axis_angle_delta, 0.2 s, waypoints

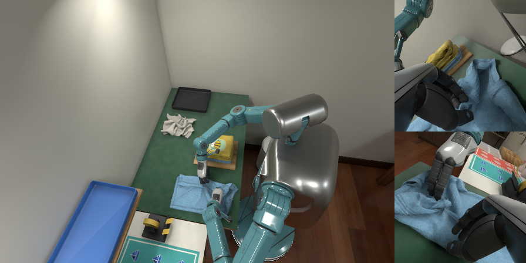R 405 81 38, -27 -7 -96, -9 100 -4, 14, tips 15 32 124, 21 61 125, 4 61 125. L 308 159 30, 6 -23 -97, -24 94 -24, 14, tips 15 -33 124, 21 -62 125, 4 -62 125. Base. Camera 168 592 1195, 30 -54 -78, -90 -42 -5

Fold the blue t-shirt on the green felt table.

right position: 0.0 0.1 0.8; rotation: 0.76 0.56 0.34 0.1; gripper: 2.2; thumb: 0.0 -0.5 0.0; index: 0.0 0.5 0.0; middle: 0.0 0.5 0.0
left position: -0.1 0.3 0.1; gripper: 2.2; thumb: 0.0 0.5 0.0; index: 0.0 -0.4 0.0; middle: 0.0 -0.4 0.0
base: 0.0 0.0 0.0
